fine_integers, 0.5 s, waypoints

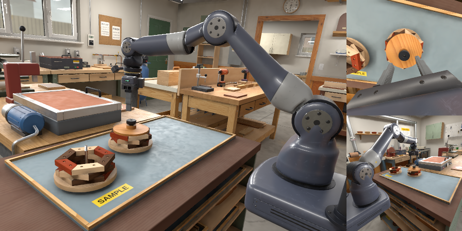R 674 114 1063, 0 -1 -100, 50 -87 1, 60. Base. Camera -12 725 1286, 59 -76 -27, -78 -63 7
67365,11403,106260,30274,8116,-8,6020,0,0,0

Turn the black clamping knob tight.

67383,11370,110766,30278,8105,-32,6020,5,-24,-1
